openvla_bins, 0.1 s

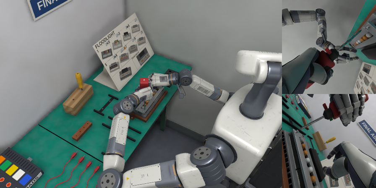R 36 -34 1372, -61 29 74, -79 -15 -59, 15, tips 15 26 124, 15 68 125, 6 44 74, -10 40 66, -21 39 59. L 14 -45 1231, -4 -66 75, -99 -9 -13, 0, tips 14 -38 120, 17 -56 123, 5 -45 120, -12 -48 119, -30 -54 109. Base. Camera 1068, 0 -69 -72

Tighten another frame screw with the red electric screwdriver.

128 128 128 128 128 128 38 128 128 128 128 128 128 128 128 128 128 128 128 128 128 128 127 130 131 126 127 129 0 128 128 128 128 128 128 128 128 128 128 128 128 128 128 128 128 128 128
